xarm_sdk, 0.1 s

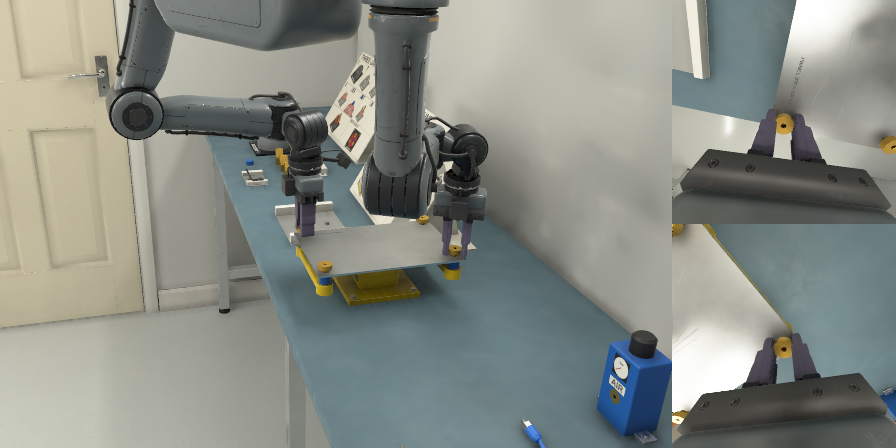R 361 -145 114, 0 0 -100, 55 -84 0, 24. L 210 125 114, 0 0 -100, -44 -90 -1, 24. Base. Camera -693 -855 708, 65 64 -40, 71 -70 2
right.set_servo_cartesian([361.0, -144.9, 113.8, -179.9, 0.0, 33.3])
right.set_gripper_position(219)
left.set_servo_cartesian([209.5, 124.8, 114.5, -179.7, 0.0, -25.9])
left.set_gripper_position(219)
base.move(0.0, 0.0, 0.0)

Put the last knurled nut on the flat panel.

right.set_servo_cartesian([360.7, -146.3, 112.8, -179.9, 0.0, 8.0])
right.set_gripper_position(0)
left.set_servo_cartesian([208.2, 123.3, 112.4, -180.2, 0.2, -52.1])
left.set_gripper_position(2)
base.move(-0.1, 0.1, 0.0)
